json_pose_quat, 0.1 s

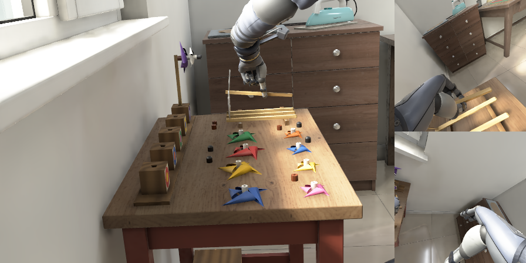R 545 -226 419, 0 0 -100, 100 0 0, 96, tips 15 -12 123, 21 106 124, 4 106 125, -13 107 122, -28 104 102. L 580 46 70, -14 -12 -98, -59 81 -1, 0, tips 15 -37 124, 16 -56 125, 7 -44 65, -9 -40 58, -21 -40 52. Base. Camera -214 1243 393, 64 -71 -29, -76 -65 -8
{"right": {"position": [0.545, -0.226, 0.419], "rotation": [0.001, -0.707, -0.707, 0.000], "gripper": 0.096, "thumb": [0.015, -0.012, 0.123], "index": [0.021, 0.106, 0.124], "middle": [0.004, 0.106, 0.125], "ring": [-0.013, 0.107, 0.122], "little": [-0.028, 0.104, 0.102]}, "left": {"position": [0.580, 0.046, 0.070], "rotation": [0.088, 0.310, -0.946, 0.034], "gripper": 0.000, "thumb": [0.015, -0.037, 0.124], "index": [0.016, -0.056, 0.125], "middle": [0.007, -0.044, 0.065], "ring": [-0.009, -0.040, 0.058], "little": [-0.021, -0.040, 0.052]}, "base": [0.000, 0.000, 0.000]}

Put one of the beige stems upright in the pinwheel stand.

{"right": {"rotation": [0.000, -0.707, -0.707, 0.000]}, "left": {"position": [0.554, 0.076, 0.105], "rotation": [0.023, 0.311, -0.950, 0.014], "thumb": [0.016, -0.044, 0.122], "index": [0.017, -0.049, 0.123], "middle": [0.007, -0.044, 0.064], "ring": [-0.010, -0.042, 0.057], "little": [-0.020, -0.040, 0.052]}, "base": [0.000, 0.000, 0.001]}
